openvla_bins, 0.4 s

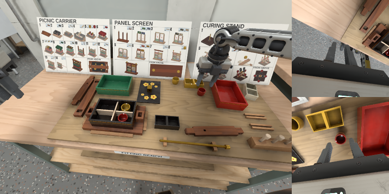R 275 -63 569, 0 69 72, 99 7 -7, 49. L -395 -8 359, 1 70 72, 98 -13 12, 24. Base. Head -10 46. Camera 447, 0 -69 -72

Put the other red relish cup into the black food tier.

128 141 140 128 128 128 113 128 128 128 128 128 128 56 128 128 128 128 128
